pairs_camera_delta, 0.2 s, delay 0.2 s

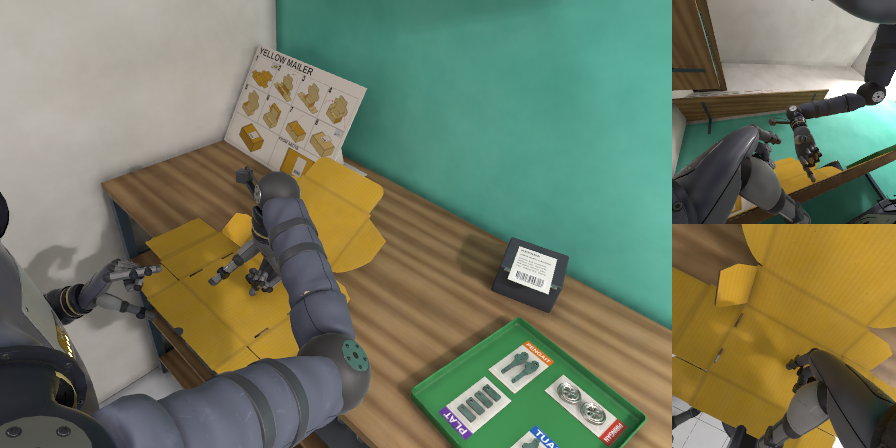R -186 116 857, -67 74 11, 46 29 84, 70, tips 15 -12 123, 15 102 125, 6 44 75, -10 41 67, -22 39 59. L -345 130 861, 96 20 19, -27 84 48, 72, tips 15 12 123, 15 -106 124, 6 -44 74, -10 -40 66, -21 -39 60. Base. Camera 1501, 6 -79 -61

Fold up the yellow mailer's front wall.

R: position x=+1 y=+10 z=+9 rotation rx=-1.4 ry=-0.7 rz=+0.8 grip=+14 thumb thumb_x=+0 thumb_y=+0 thumb_z=+0 index index_x=+6 index_y=+32 index_z=-19 middle middle_x=+0 middle_y=+0 middle_z=+0 ring ring_x=+0 ring_y=+0 ring_z=+0 little little_x=+0 little_y=+0 little_z=+0 | L: position x=+21 y=-40 z=-8 rotation rx=-1.1 ry=-1.0 rz=+1.3 grip=-1 thumb thumb_x=+0 thumb_y=-1 thumb_z=+0 index index_x=+0 index_y=+0 index_z=+0 middle middle_x=+0 middle_y=+0 middle_z=+0 ring ring_x=+0 ring_y=+0 ring_z=-1 little little_x=+0 little_y=+0 little_z=-1 | base forward=+0 left=+0 turn_left=+0.0
